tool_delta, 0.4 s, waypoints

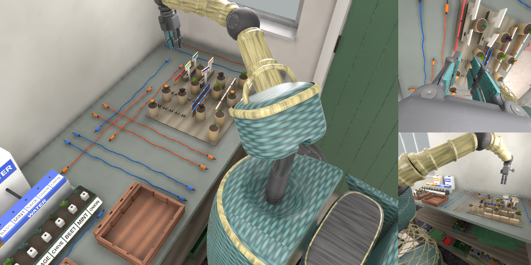R -106 1020 1463, 18 98 -11, 82 -22 -52, 24. Base. Camera 2060, 0 75 67, 100 -1 0

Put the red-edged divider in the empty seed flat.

R540479527500502492500 B500500500
